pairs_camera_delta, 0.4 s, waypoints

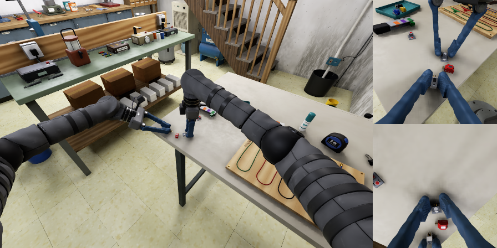R 13 36 735, -4 73 69, 12 68 -72, 18. L -88 21 743, 87 34 37, 4 69 -72, 11. Camera 551, 0 -72 -69

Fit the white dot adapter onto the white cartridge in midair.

R: position x=+0 y=-3 z=-3 grip=-18 | L: position x=+0 y=-4 z=-3 grip=-10
